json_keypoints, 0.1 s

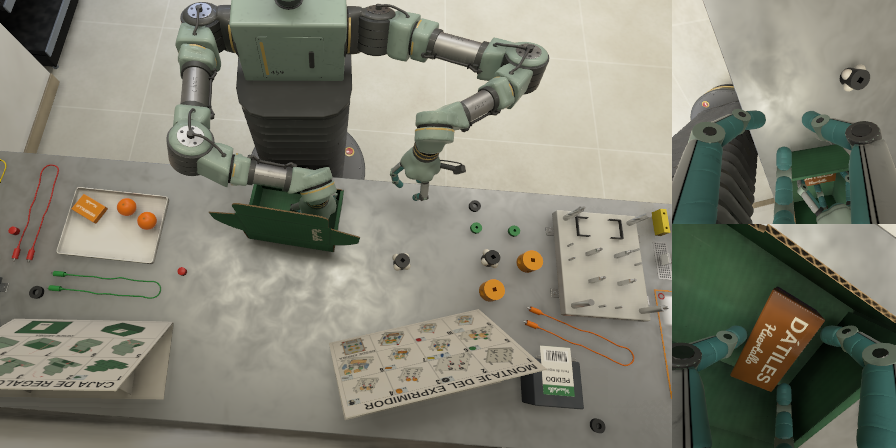R 463 66 47, 0 0 -100, 17 99 0, 85, tips 0 -51 146, 43 25 146, -43 25 146. L 416 311 160, 14 -1 -99, 96 26 13, 44, tips 0 30 147, 26 -15 147, -26 -15 147. Base. Camera 830 87 1149, -30 2 -95, 1 100 2
{"right": {"points": [463.4, 66.4, 167.4, 454.5, 14.6, 47.5, 472.2, 118.0, 47.4], "thumb": [0.0, -50.9, 146.2], "index": [43.5, 25.1, 146.4], "middle": [-43.5, 25.1, 146.5]}, "left": {"points": [399.4, 312.9, 278.7, 446.5, 319.8, 163.9, 384.9, 303.1, 155.7], "thumb": [0.0, 30.0, 146.9], "index": [26.3, -15.3, 147.1], "middle": [-26.0, -14.9, 146.9]}, "base": [0.0, 0.0, 0.000]}

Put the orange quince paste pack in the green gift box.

{"right": {"points": [462.6, 63.1, 221.5, 454.5, 15.5, 101.5, 470.7, 110.5, 101.5], "thumb": [0.0, -45.9, 146.2], "index": [39.5, 23.1, 146.4], "middle": [-39.5, 23.1, 146.5]}, "left": {"points": [399.4, 312.8, 278.8, 446.4, 319.7, 164.0, 384.9, 303.1, 155.8], "thumb": [0.0, 30.1, 146.9], "index": [26.6, -15.2, 147.2], "middle": [-26.0, -15.0, 146.9]}, "base": [0.1, -0.2, 0.000]}
